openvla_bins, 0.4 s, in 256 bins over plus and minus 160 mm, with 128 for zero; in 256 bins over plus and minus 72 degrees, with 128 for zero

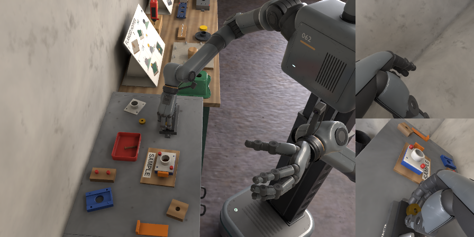R -36 22 1299, -1 70 71, -32 67 -67, 20, tips 16 30 123, 25 64 124, 6 67 124, -13 40 63. L 165 95 656, -100 1 7, 5 -61 79, 96, tips 17 13 122, 29 -106 123, 6 -107 125, -18 -107 121. Base. Camera 1890, 1 -70 -71

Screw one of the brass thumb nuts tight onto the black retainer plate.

129 129 127 128 141 140 13 128 129 128 128 127 127 128 127 127 128 128 126 128 128 128 128 128 128 255 128 128 128 128 128 128 128 128 128 128 128 128 128 128 128
